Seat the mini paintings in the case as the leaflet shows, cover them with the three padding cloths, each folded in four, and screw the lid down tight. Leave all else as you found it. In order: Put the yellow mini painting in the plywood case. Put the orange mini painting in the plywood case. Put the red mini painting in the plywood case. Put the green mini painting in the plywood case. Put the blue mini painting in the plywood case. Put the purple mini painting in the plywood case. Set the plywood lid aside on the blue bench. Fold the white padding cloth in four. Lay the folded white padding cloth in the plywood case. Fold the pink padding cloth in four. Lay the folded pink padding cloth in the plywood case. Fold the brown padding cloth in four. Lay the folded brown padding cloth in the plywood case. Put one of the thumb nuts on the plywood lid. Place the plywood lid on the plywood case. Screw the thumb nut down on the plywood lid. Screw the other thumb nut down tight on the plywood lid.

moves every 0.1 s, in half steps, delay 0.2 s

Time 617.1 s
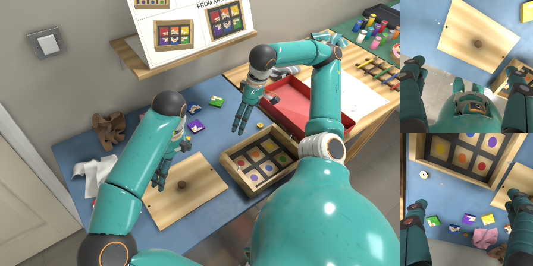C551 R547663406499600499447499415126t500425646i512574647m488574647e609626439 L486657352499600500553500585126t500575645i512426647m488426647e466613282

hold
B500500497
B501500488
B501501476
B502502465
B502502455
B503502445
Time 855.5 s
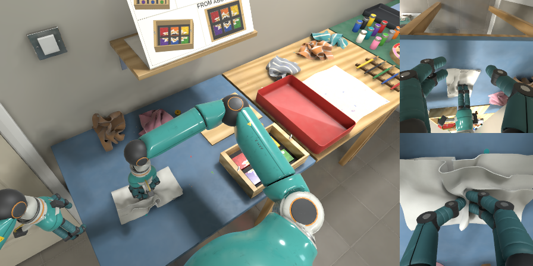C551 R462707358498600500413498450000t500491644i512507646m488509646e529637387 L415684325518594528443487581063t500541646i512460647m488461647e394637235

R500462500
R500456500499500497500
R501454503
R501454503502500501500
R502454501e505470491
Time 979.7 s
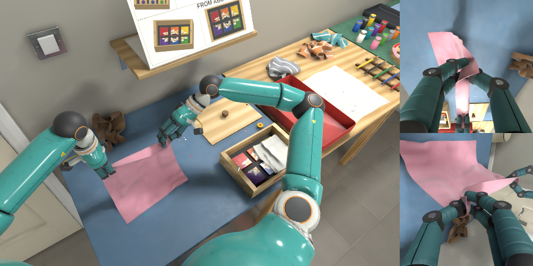C551 R477671384438570466446430454000t500497645i512505646m488501647e586639394 L435671357508599512444494582000t500502645i512496647m488497647e399629284

R486532522e483512507 L484530526497500497500
R486534521e481508506 L486532522m500519490
R486530521 L487532519498500499500
R488528517 L488528517498500499500
R491524514 L490524516
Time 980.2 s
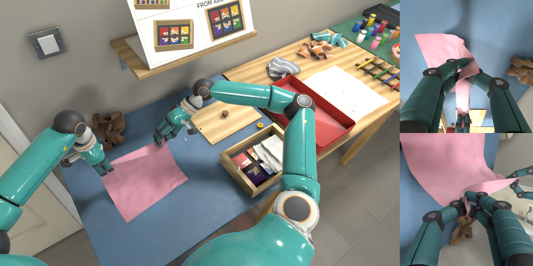C551 R473679391438570466446430454000t500497645i512505646m488501647e581642396 L431679363510599509444498583000t500502645i512496647m488497647e399634289

R494520511 L493520512498500499500
R495516509 L495516509
R496510505 L496508505
hold
hold
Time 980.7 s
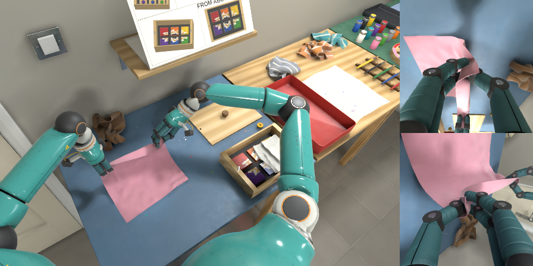C551 R470685394437570466446430454000t500497645i512505646m488501647e578646397 L429685367511599508444500583000t500502645i512496647m488497647e400638292

L501500498
hold
hold
R505494493499498497500 L507496492502500501500
R510490489497496497500 L515492482505498504500
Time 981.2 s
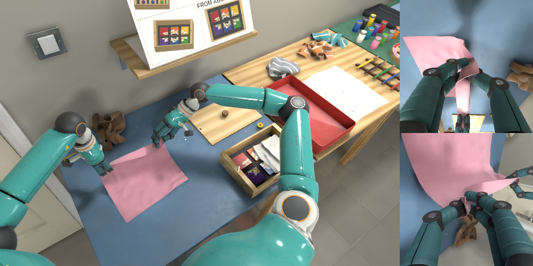C551 R470685394437570466446430454000t500497645i512505646m488501647e578646397 L428685367511599508444500583000t500502645i512496647m488497647e400638292

R515490482497494497500 L520490473506498506500
R519494477495492496500 L524492468508498507500
R520500473494492498500 L527500465508496507500
R523508472496492499500 L528508463507496509500e492486474
R524512470498492499500e517494495 L528514463507496509500
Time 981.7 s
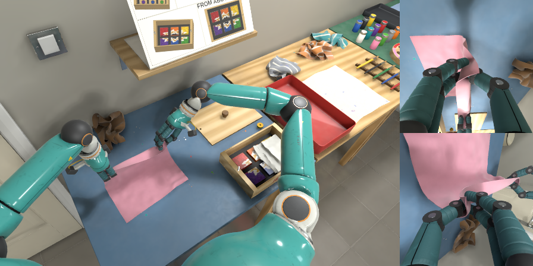C551 R474683390441571461447430453000t500497645i512505646m488501647e579645397 L433683360506599514442492581000t500502645i512496647m488497647e398636287

R523516472498492499500 L528516463508496507500
R522518474498492499500 L526520463508496507500
R521522471496492499500 L526522465507496509500
R520522473497492497500 L525522466507496509500
R522524476497492497500 L524524468507494509500
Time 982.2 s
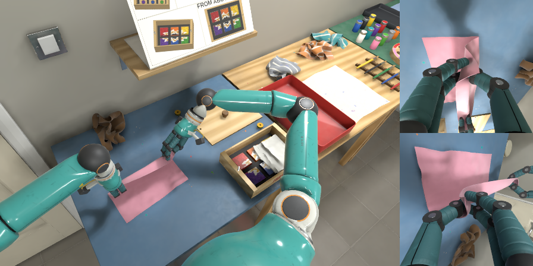C551 R480688381445570455450429450000t500497645i512505646m488501647e584645395 L441688350497597522440480578000t500502645i512496647m488497647e396634280

R519526477497492497500 L522530470507494509500
R517530476497492497500 L523532472508496507500
R515530482499494497500 L519534477505498504500
R513530488501494498500 L515536482503500503500
R509528493503494499500 L510534489503500503500
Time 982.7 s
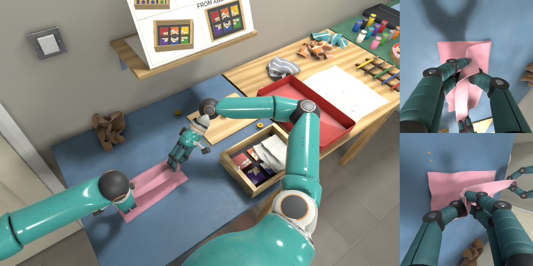C551 R486695375450571449452429449000t500497645i512505646m488501647e587648395 L447696342488595529439470573000t500502645i512496647m488497647e395634280

R505524493 L507530492e501510509
R504520495500496500500 L504524495e504504508
R501514496 L503518497502500501500
R501508498 L503512499
R500504500502500501500
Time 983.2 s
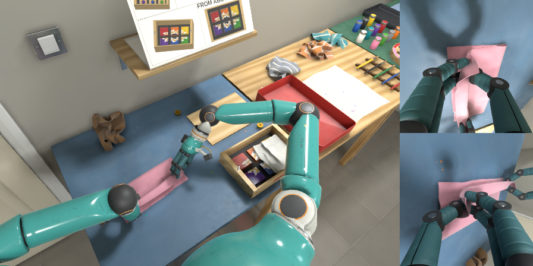C551 R488702373453571448453430446000t500497645i512505646m488502647e588651395 L449704340486594531440467573000t500502645i512496647m488497647e395637283

hold
hold
R503498499t500523486i500482491 L501500498i500519490
R503498499501500498500t500514491i500490494m500490493 Lt500488492i500510494m500509494
R503498499t500496498i500505499m500506498 L501498496t500507498i500493498m500492498
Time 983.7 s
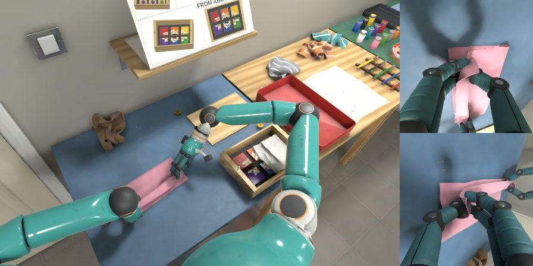C551 R488702373453572449454430445000t500497645i512505646m488502647e588651395 L450705340486594531440467572000t500502645i512496647m488497647e395638283

R503498499t500483500i500515500m500517499 L501498496499500502500t500520500i500482500m500483499
R504498499503500499500t500480501i500517501m500519500 Lt500524502i500479501m500479501
Rt500482502i500513502m500517501 L503500499t500521502i500483501m500482501
R503498499t500493501i500506501m500508501 L503498499t500509501i500493501m500492501
R503498499t500499500i500501500m500502500 L501498498t500502500i500498500
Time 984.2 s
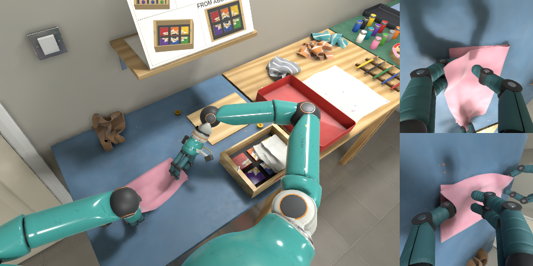C551 R489702372454573450453432445020t500481645i512518646m488517646e588650395 L450704339485594531440466573024t500521645i512480646m488481646e396638283

Rm500499500
Li500501500
Lt500499500
hold
R502498501 L501500498
R512494507501500496500 L505494493
R525490513504500495500e513482492 L507486486498500499500
R527480514510502491500 L505474481496500499500
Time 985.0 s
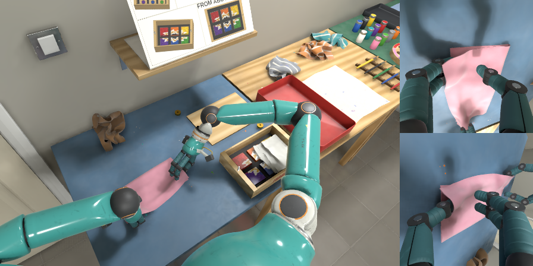C551 R489702372454573450453432445027t500477645i512521646m488521646e589650395 L450704339485594531440466573032t500525645i512476647m488476647e396638283

R520472509514504484500 L499464480497500497500
R500466500518504479500 L486462484496502492500
R479464493521506478500 L474464484497506490500
R466466488522506476500 L466466483497508490500
R462472486522506476500 L462470482498508489500
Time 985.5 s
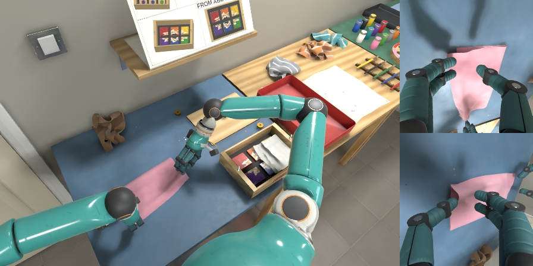C551 R494696375462583459444444439027t500477645i512521646m488521646e589644394 L450697334488595529439470574032t500525645i512476647m488476647e395634277

R457482482522506476500 L457474482498506487500
R458492481520506480500 L455476484498504489500e491498424
R472498488513504488500 L472486490498502493500
L492496497
hold
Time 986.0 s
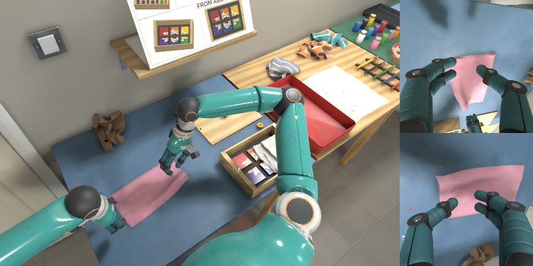C551 R484690371480595478431470434027t500477645i512521646m488521646e568635395 L440689329500596527441478578032t500525645i512476647m488476647e391634257

hold
R473500486509502493500t500495500i500505500m500505500 L472492494500502494500
R449500475517504483500t500490500i500510500m500510500e409472486 L446484491500506487500
R441498470519504482500t500491500 L436484489503504486500
R444500473516504485500 L441486492502504488500
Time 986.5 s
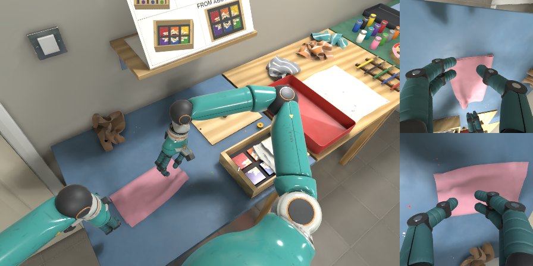C551 R481690370483597483428476434028t500477645i512522646m488522646e562634395 L437687329503596527442480579032t500525645i512476647m488476647e391634252

R452500479513504488500 L451490495502504490500
R460500481510504489500 L456494497501502492500
R466500481509502493500 L465496496500500494500
R473502486506502496500 L472496496502500494500
R488500493503500497500 L485498499
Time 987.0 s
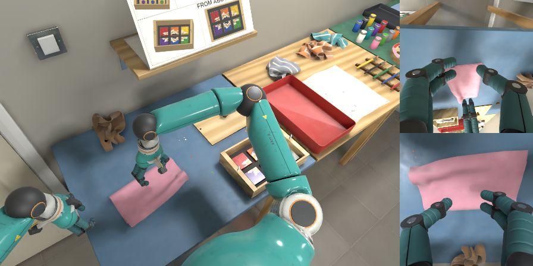C551 R467690364498600497424496435046t500468645i512531646m488531646e538628388 L422684326515595528443485581032t500525645i512476647m488476647e391636239

hold
R500500500
hold
hold
R500512500
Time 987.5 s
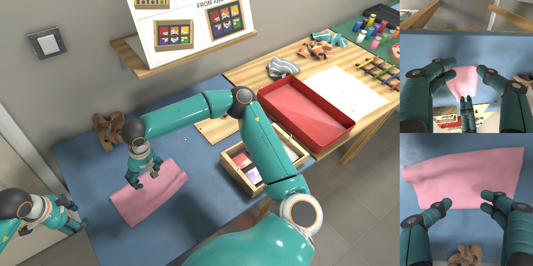C551 R464690362500600500424500435046t500468645i512531646m488531646e532628386 L418684326518594529442486581032t500525645i512476647m488476647e392637237

R502526501499502502500e503504503
R502536501
R503538499499500502500
R503538499499500502500
R502534501
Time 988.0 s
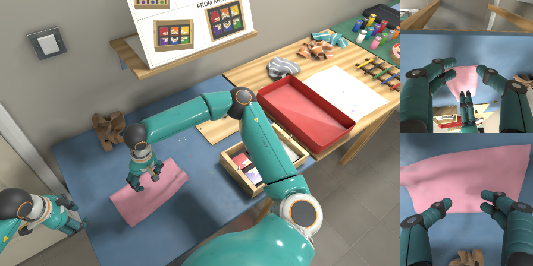C551 R464696362500600500423500436046t500468645i512531646m488531646e533629387 L418684326517594529442486581032t500525645i512476647m488476647e392637237

R502528501499500502500
R501524498
R501514498
hold
hold
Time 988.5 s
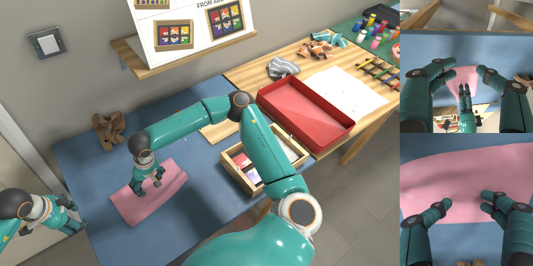C551 R464704362498600499423498436046t500468645i512531646m488531646e533634388 L418684326517594529442486581032t500525645i512476647m488476647e392637237

hold
R499502502500502500500
R499504502501502498500
R500506500
R500508500501500498500
R500508500
R500508500
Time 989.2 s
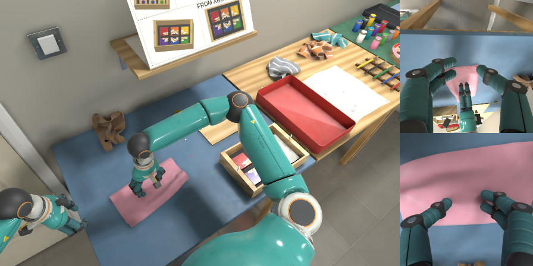C551 R464705362499600500423499437046t500468645i512531646m488531646e532635388 L418684326517594529442486581032t500525645i512476647m488476647e392637237

R500508500
R500508500
R500510500
R500500500
Ri500501501
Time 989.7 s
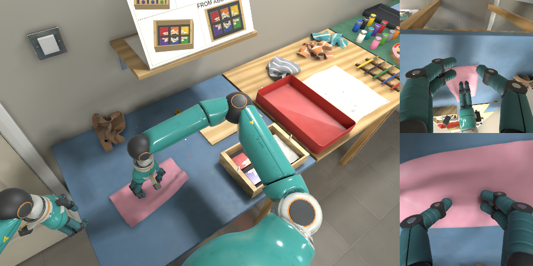C551 R464707362499600500422499437046t500467645i512530646m488531646e532636388 L418684326517594529442486581032t500525645i512476647m488476647e392637237

hold
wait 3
R502502501
R502504501
R500506500
hold
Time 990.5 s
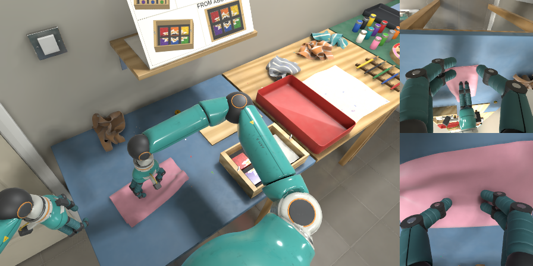C551 R464706362499600500423499437046t500468645i512531647m488531646e532636388 L418684326517594529442486581032t500525645i512476647m488476647e392637237

R500508500
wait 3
Rm500500501
Rt500501501
hold
Ri500502501
Rt500501500m500501500
Rt500506500i500495500m500495500
R500508500
Rt500506500i500495500m500495500
R502506501t500506500i500495500m500495500
Rt500506500i500495500m500495500
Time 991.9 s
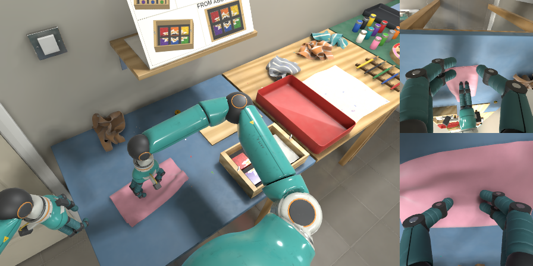C551 R464706362499600500423499437041t500471646i512529647m488528647e532636388 L418684326517594529442486581032t500525645i512476647m488476647e392637237

R500508500t500506500i500495500m500495500
Rt500506500i500495500m500495500
R500508500498500499500t500506500i500495500m500495500
Rt500506500i500495500m500495500
Rt500506500i500495500m500495500
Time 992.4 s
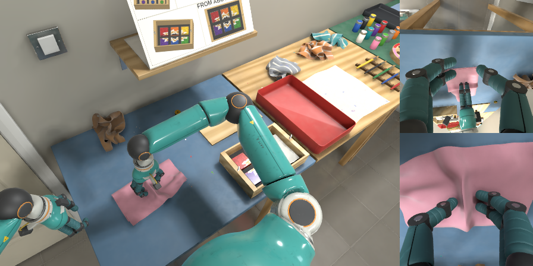C551 R464706362499600500423500437027t500478646i512522647m488522647e532636388 L418684326517594529442486581032t500525645i512476647m488476647e392637237

R500506500t500506500i500495500m500495500
Rt500505500i500495500m500495500
R500508500t500506500i500495500m500495500
Rt500506500i500495500m500495500
Rt500506500i500495500m500494500
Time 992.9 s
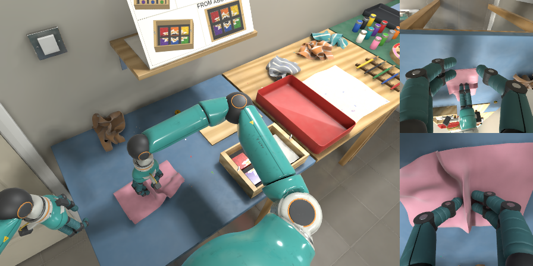C551 R464706362500600500422500437013t500485646i512516647m488516647e532636388 L418684326517594529442486581032t500525645i512476647m488476647e392637237

Rt500506500i500495500m500494500
Rt500506500i500495500m500494500
R502506501t500501500i500494500m500494500
Rt500500499i500494499m500493499
Ri500493499m500497499
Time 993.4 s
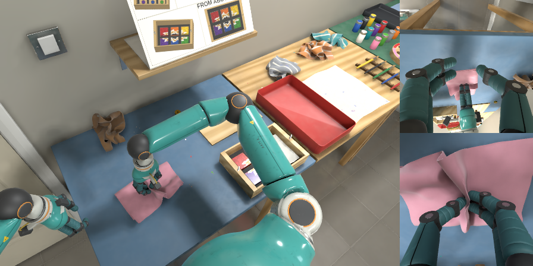C551 R464706362499600500422499437001t500492646i512510647m488510647e532636389 L418684326517594529442486581032t500525645i512476647m488476647e392637237

R502508501i500493499
Ri500493499
Rt500509496i500493497m500492497
R502510501t500518491i500487493m500485493
Rt500526485i500481489m500479489
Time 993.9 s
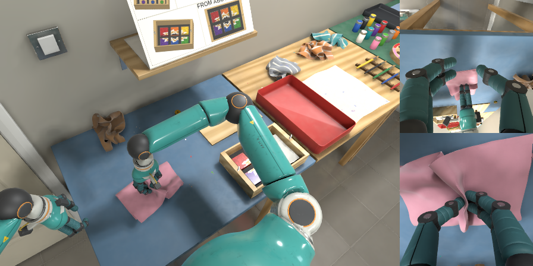C551 R464706362499600499423499437000t500489646i512505648m488508647e532636389 L418684326517594529442486581032t500525645i512476647m488476647e392637237

R502508501
hold
hold
hold
hold
hold
R502508501
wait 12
R502496501
R502484501501500498500
R500468500
R500458500m500482491
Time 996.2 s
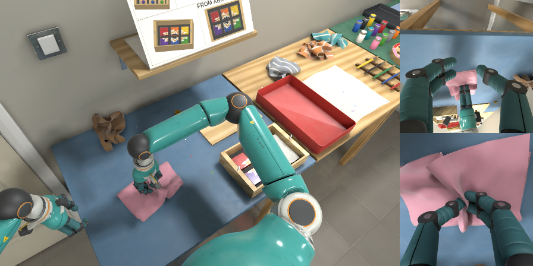C551 R464706362500600499422499437000t500491645i512505647m488505646e532636389 L418684326517594529442486581032t500525645i512476647m488476647e392637237

R500452500
R498450499
R497450501501502498500e502472490
R497448501502502501500e502468488
R499448502502502501500
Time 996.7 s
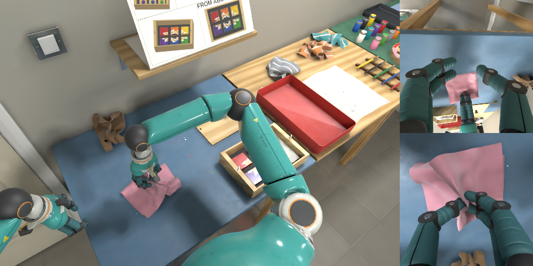C551 R464695362500600500423500437000t500491645i512505646m488505646e533631387 L418684326517594529442486581032t500525645i512476647m488476647e392637237

R499450504
R497450503502502501500
R494450504
R494450506502504501500
R494452506502504501500
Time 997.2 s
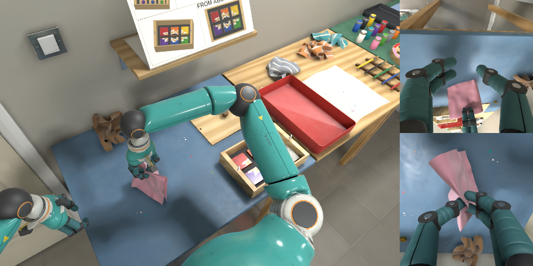C551 R464680363499600501421500438000t500491645i512505646m488505646e534624385 L418684326517594529442486581032t500525645i512476647m488476647e392637237

R493456508502504501500e498476487
R490458509502506501500
R490464509502506501500
R493470508504504501500
R494474506
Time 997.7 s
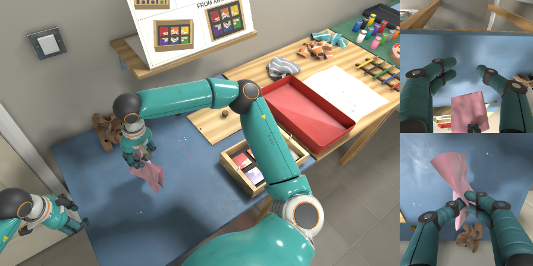C551 R462667365499600503419501442000t500491645i512505646m488505646e533618381 L418684326517594529442486581032t500525645i512476647m488476647e392636237

R494480506501502503500
R497490503
R499496502500502500500
hold
hold
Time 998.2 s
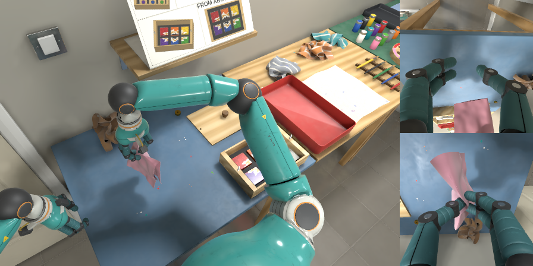C551 R460661366497600504417500444000t500491645i512505646m488505646e532616380 L418684326517594529442486581032t500525645i512476647m488476647e392636237

hold
hold
hold
hold
hold
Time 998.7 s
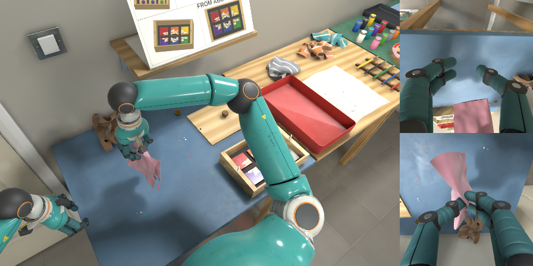C551 R460661366497600504417500444000t500491645i512505646m488505646e532616380 L418684326517594529442486581032t500525645i512476647m488476647e392636237

hold
hold
hold
hold
hold
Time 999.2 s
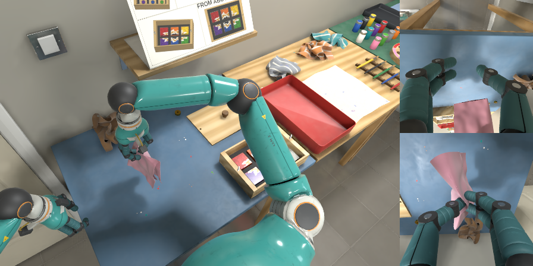C551 R460661366497600504417500444000t500491645i512505646m488505646e532616380 L418684326517594529442486581032t500525645i512476647m488476647e392636237

B499500493
B498499481
B497498466
B497498453
B496498442
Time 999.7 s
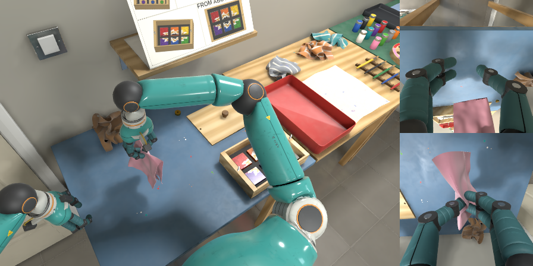C551 R465661369498600504415500447000t500491645i512505646m488505646e535616379 L421684330519594528446486583032t500525645i512476647m488476647e391636240

B495498435
B494497430
B494497429
B494497431
B494498437
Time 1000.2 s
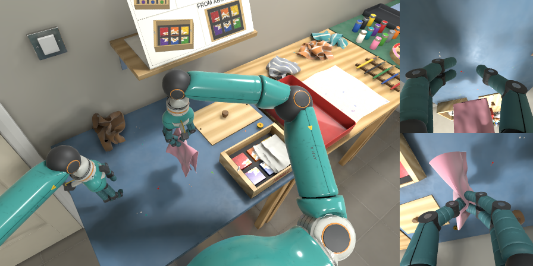C551 R494661380499600505405500469000t500491645i512505646m488505646e563616374 L442684352525594523467486593032t500525645i512476647m488476647e392636270

B495498445
B497498455
B498498467
B499499482
hold
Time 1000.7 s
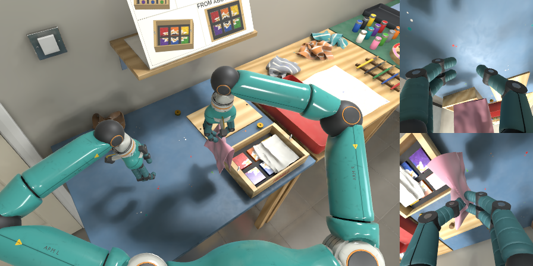C551 R522661383500600505401500490000t500491645i512504646m488505646e590616362 L466684368529594517488486598032t500525645i512476647m488476647e399636300

hold
hold
hold
hold
hold
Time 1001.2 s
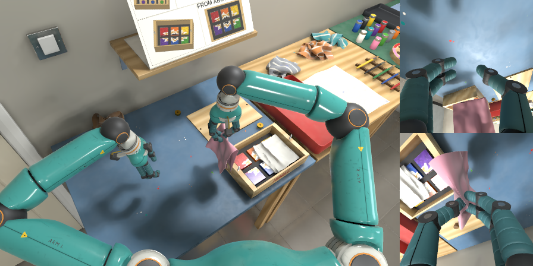C551 R524661384500600505400500492000t500491645i512504646m488505646e593616360 L468684369529594517489486598032t500525645i512476647m488476647e401636304

hold
hold
R502498511501508503500
R504496523501518503500
R506498530501524504500
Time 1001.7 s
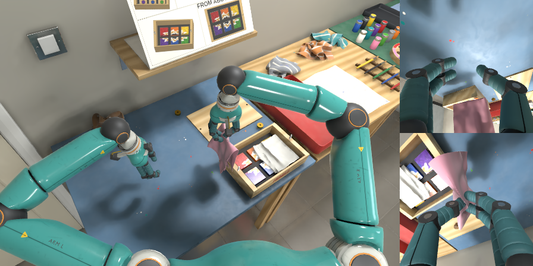C551 R524661384500600505400500493000t500491645i512504646m488505646e593616360 L468684369529594517489486598032t500525645i512476647m488476647e401636304

R507498534502528507500
R512496538502530507500
R513496541502532507500
R513498541502534505500
R514500539502534505500
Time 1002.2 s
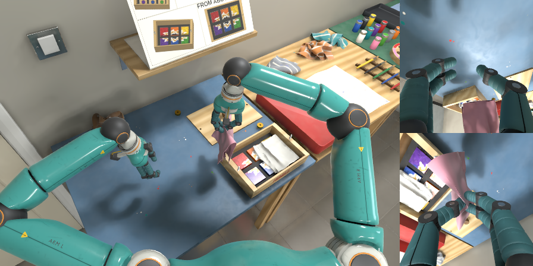C551 R527660393496600507402495518000t500491645i512504646m488505646e594617360 L468684369529594517489486598032t500525645i512476647m488476647e401636304

R518502538502534505500e507498498
R522502540502534505500e507498498
R522502540502534505500e506502500
R522506540502534505500e508506503
R522508538500534506500e508506503
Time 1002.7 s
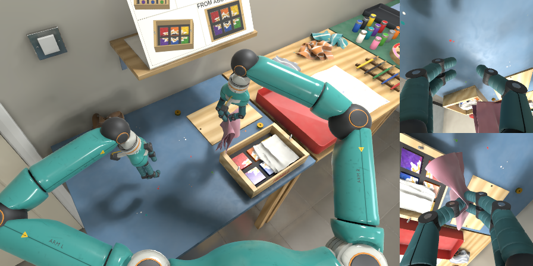C551 R531660404493599510413489549000t500492645i512504646m488505646e596618360 L468684369529594517489486598032t500525645i512476647m488476647e401636304

R523508532500532506500
R522512523502532507500
R520520516504532508500
R519532507507528509500
R518540498507524509500
